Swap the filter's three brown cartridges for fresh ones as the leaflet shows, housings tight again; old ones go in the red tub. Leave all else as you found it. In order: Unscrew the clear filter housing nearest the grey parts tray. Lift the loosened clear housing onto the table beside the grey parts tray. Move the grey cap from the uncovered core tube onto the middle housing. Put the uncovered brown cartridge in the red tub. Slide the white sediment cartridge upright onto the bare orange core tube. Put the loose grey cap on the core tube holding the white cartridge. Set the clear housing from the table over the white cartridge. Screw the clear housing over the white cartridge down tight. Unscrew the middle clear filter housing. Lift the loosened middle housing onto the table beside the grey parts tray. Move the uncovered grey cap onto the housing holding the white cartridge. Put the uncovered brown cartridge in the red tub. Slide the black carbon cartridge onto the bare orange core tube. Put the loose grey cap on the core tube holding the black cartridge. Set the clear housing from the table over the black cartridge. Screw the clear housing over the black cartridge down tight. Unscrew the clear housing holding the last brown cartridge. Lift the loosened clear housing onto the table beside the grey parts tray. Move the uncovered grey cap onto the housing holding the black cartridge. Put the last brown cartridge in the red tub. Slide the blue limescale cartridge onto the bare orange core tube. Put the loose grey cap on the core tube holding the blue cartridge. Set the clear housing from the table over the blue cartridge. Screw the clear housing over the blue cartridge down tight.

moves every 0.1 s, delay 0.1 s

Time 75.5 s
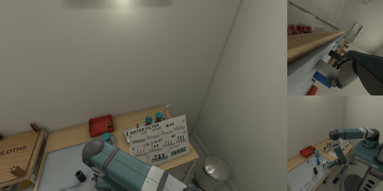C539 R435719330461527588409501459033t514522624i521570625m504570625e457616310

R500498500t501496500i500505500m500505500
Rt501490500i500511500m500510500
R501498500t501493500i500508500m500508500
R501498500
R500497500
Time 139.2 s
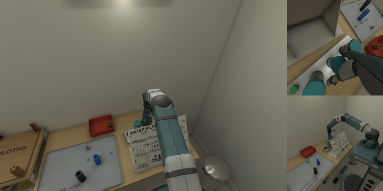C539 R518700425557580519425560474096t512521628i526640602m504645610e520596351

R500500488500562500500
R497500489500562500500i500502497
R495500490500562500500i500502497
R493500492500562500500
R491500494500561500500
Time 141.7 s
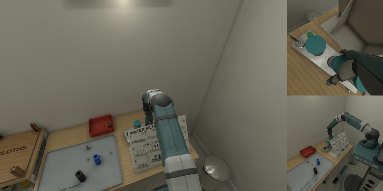C539 R507703431477580556530560426096t512521628i526642599m504645610e519593350

hold
Rt504497500i499498503m500492506
Rt502497500i498498503
Rt499498500m500492506
Rt500515499i499495506m500494504
Rt501518499i499494506
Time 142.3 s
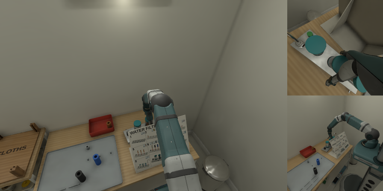C539 R507703431477580556530560426096t513522628i524638603m504635617e519593350

Rt502517498m500497501
Rt501510498i500496504m500498501
Ri499494505m500498501
Rt501503499i499493505m500497501
Ri499493505
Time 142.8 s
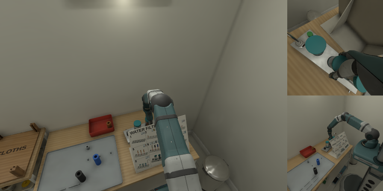C539 R507703431477580556530560426075t515540626i523629612m505631619e519593350

Rt501503499i500495504
Rt501507498m499497501
R500500500500497500500t502511496i500497502
R497500499500483500500t502513495m499496501
R495500496500467500500i500496503m499496502
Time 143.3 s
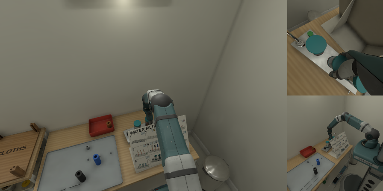C539 R507703430472580553537560429069t517544624i523626613m504629619e519593350

R494499493501452500500t501510496m500495502
R494499491501443500500m500494503
R495499489501439500500m501493503
R497499488501438500500
R500499488500438500500
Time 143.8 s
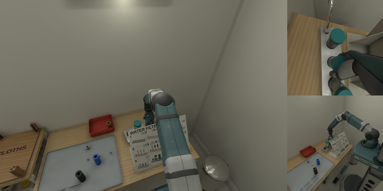C539 R502703424440580507579560490069t517543624i523626613m504629619e521590349

R502499488500438500500
R505500489500438500500
R507499490500438500500
R509499492500438500500
R511500494500438500500
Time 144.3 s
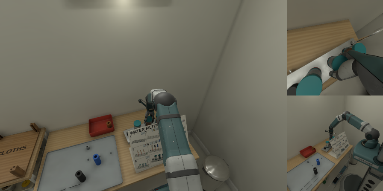C539 R506703416466580450545560566069t517543624i523626614m504628619e522591349

R512499496500438500500
R512499499499438500500
R512499502499438500500
R512499504499438500500
R510499506499438500500
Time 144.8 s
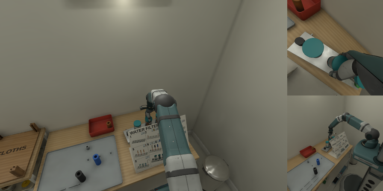C539 R515703416528580447462560571069t517543624i523626614m504628619e523595351

R509499508499438500500
R507499510500438500500
R504500511500438500500
R501499512499438500500t497511496i500497502m500500501
R499499512499438500500m500499501
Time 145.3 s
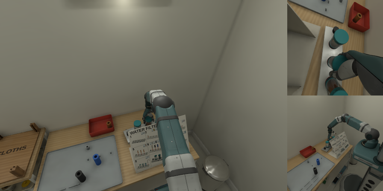C539 R519702423560580501420560499069t517543624i523626613m504629619e521598351

R496500511500438500500t497511496m501498502
R494499511500438500500t498511496m501496503
R491499509500438500500i499496503m501495504
R490500507500440500500t500511496m501493504
R490500504500447500500
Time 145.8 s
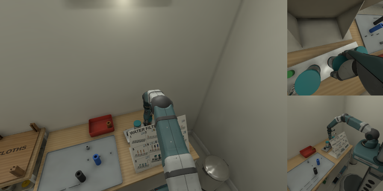C539 R515702430527580554464560428070t513544624i523627613m504630620e519596350

R491500502500458500500
R494500501501476500500
R497499500501490500500
R499500500
hold
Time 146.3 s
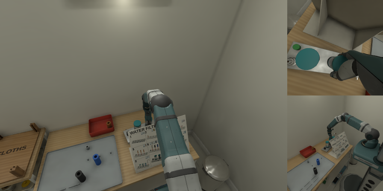C539 R511702431503580559496559420070t513543624i523626613m504629620e519595350

R500499500501501500500t498492502i501504497m500507496
Rt497487503i502503498m500508495
Rt496485503i502503498m501508495
Rt498493501i502503497m500508494
Rt501503499m500505496
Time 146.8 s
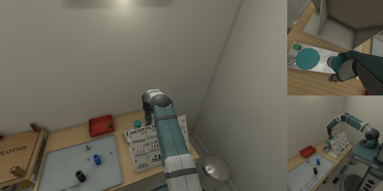C539 R511702431504580560495560420090t510529627i525630611m505639614e519594350

Rt501505499i500503497m500503498
Ri498503498
Ri497503497m500501500
Rt500498500i498503497m500501499
Rt501494501i501503497m500503498
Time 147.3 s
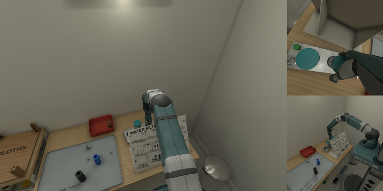C539 R511702431504580560495560420089t511534626i523632609m504643612e519594350

Rt501493501i502505495
Rt501494501i502505495
Rt500495501i502505495
R500500500500503500500t500495501i501505495
R503497498500517500500t500495500m500500499
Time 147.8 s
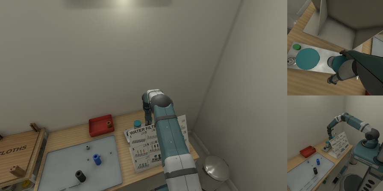C539 R511702431505580560494560420096t512524628i526639601m504645610e519594350

R506493497500533500500
R508493495500548500500t500499500
R509496494500557500500t501499501
R508499492500561500500t501499500
R507499491500562500500t500499500
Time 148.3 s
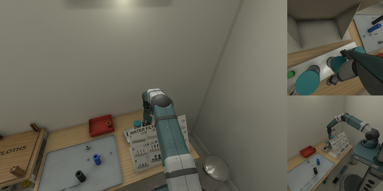C539 R517700428548580537437560451096t513521628i526641600m504645609e519595350

R505500489500561500500t499500500
R503500489500561500500t499499500
R500500489500562500500t499500500
R497499489500562500500t500501500
R494500490500562500500
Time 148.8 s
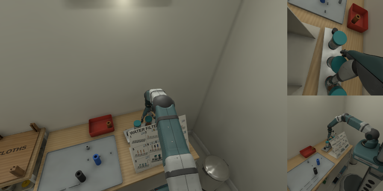C539 R518700420555580475427560533096t511521628i526641600m504645609e522596351

R492500492500562500500
R491500494500562500500
R490500495500562500500
R489500497500561500500
R489500499500561500500
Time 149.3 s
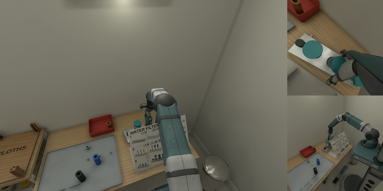C539 R511700415503580440496560580096t512521628i526641600m504645609e523593350

R489499503500562500500
R490500505500562500500
R491500507501562500500
R492500509501562500500
R495500510500562500500
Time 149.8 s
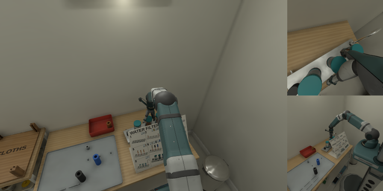C539 R504700419448580470569560540096t512521628i526641600m504645609e522589348

R497500511500562500500
R500500511500562500500
R502500511500562500500
R504502511500562500500
R506505511500560500500
